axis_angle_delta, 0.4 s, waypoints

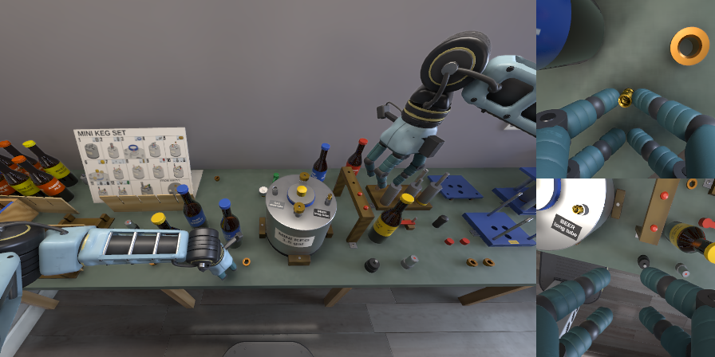R 436 -260 1072, 0 0 -100, 27 -96 0, 22, tips 19 -19 131, 19 19 131, -19 19 131, -19 -19 131. L 371 142 740, 20 -2 -98, -74 -66 -14, 8, tips 19 12 131, 19 -12 132, -19 -8 131, -19 9 131. Base. Head 0 45. Camera 134 -1 1366, 71 0 -71, 0 -100 0

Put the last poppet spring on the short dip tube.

right position: 0.0 0.0 0.0; gripper: 2.2; thumb: 0.0 0.0 0.0; index: 0.0 0.1 0.0; middle: 0.0 0.0 0.0; ring: 0.0 0.0 0.0
left position: 0.0 0.0 0.0; gripper: 0.0; thumb: 0.0 -0.6 -0.1; index: 0.0 1.0 -0.3; middle: 0.0 0.6 -0.3; ring: 0.0 -0.7 -0.3
